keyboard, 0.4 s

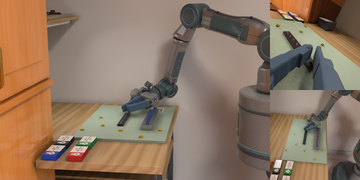R -49 489 1931, -79 24 -56, -59 -3 81, 8. Base. Camera 536, 0 21 98, 100 1 0

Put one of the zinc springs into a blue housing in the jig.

> a1 r9 s15 i1 q13 j2
